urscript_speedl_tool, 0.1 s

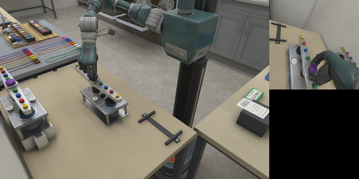R -188 495 765, 1 100 1, -2 1 -100, 27, tips 15 26 124, 24 67 125, 6 68 125, -10 40 60, -21 40 54. Base. Camera 1458, -1 60 80, 100 1 0

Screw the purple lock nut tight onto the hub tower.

speedl(in_tool([0.003, 0.000, 0.005, 0.02, -0.02, 1.42]), a=5)
rq_move(223)
set_thumb([0.000, 0.000, 0.000])
set_index([0.000, 0.000, 0.000])
set_middle([0.000, 0.000, 0.000])
set_ring([0.000, 0.005, -0.009])
set_little([-0.002, 0.005, -0.011])
set_base([0.000, 0.000, 0.00])
